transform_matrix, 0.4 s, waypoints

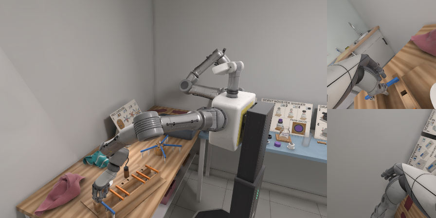R 440 -540 654, 95 -30 8, -24 -88 -42, 104, tips 9 -10 133, 25 112 135, 7 113 135, -11 113 131. L 409 690 109, 0 7 -100, -2 -100 -7, 15, tips 16 -35 134, 26 -66 135, 6 -66 135, -11 -44 71. Base. Camera -325 1138 893, 57 -74 -36, -79 -61 0
right matrix: -0.192 -0.240 0.952 0.440 -0.377 -0.877 -0.297 -0.540 0.906 -0.415 0.078 0.654; gripper: 0.104; thumb: 0.009 -0.010 0.133; index: 0.025 0.112 0.135; middle: 0.007 0.113 0.135; ring: -0.011 0.113 0.131
left matrix: 1.000 -0.017 0.001 0.409 -0.017 -0.997 0.069 0.690 -0.001 -0.069 -0.998 0.109; gripper: 0.015; thumb: 0.016 -0.035 0.134; index: 0.026 -0.066 0.135; middle: 0.006 -0.066 0.135; ring: -0.011 -0.044 0.071
base: 0.000 0.000 0.000

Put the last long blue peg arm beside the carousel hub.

right matrix: -0.191 -0.240 0.952 0.440 -0.377 -0.877 -0.297 -0.541 0.906 -0.416 0.077 0.654
left matrix: 0.999 -0.034 0.001 0.409 -0.034 -0.997 0.068 0.690 -0.001 -0.068 -0.998 0.084; index: 0.026 -0.065 0.135; ring: -0.011 -0.044 0.070
